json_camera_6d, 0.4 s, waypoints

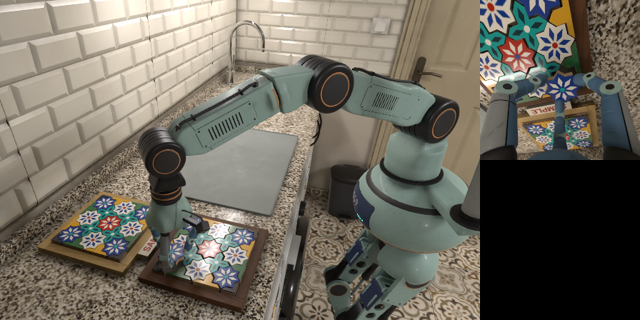R -148 199 715, -2 85 53, -89 22 -39, 48, tips 0 -32 146, 28 16 146, -28 16 146. Base. Camera 596, 3 -86 -51
{"arm": {"position": [-0.148, 0.199, 0.715], "rotation": [0.448, 0.478, -0.756, -0.894, 0.219, -0.391], "gripper": 0.048, "thumb": [0.000, -0.032, 0.146], "index": [0.028, 0.016, 0.146], "middle": [-0.028, 0.016, 0.146]}, "base": [0.000, 0.000, 0.000]}

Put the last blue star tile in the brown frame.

{"arm": {"position": [-0.148, 0.207, 0.713], "rotation": [0.453, 0.473, -0.756, -0.891, 0.215, -0.399], "gripper": 0.033, "thumb": [0.000, -0.025, 0.144], "index": [0.017, 0.011, 0.143], "middle": [-0.018, 0.009, 0.143]}, "base": [0.000, 0.000, 0.000]}
